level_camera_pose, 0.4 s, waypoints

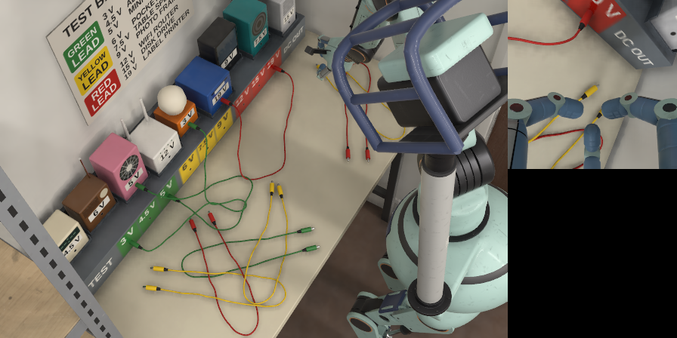R 96 1445 1252, -33 81 49, 53 -27 80, 22, tips 0 -19 133, 17 10 132, -17 9 133. Base. Camera 1541, -6 84 53, 100 7 0
R524861563467581549553473580022t500500500i500500500m500500500 B500500500

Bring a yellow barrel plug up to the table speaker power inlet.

R526874566472582550556472578022t500501500m500501500
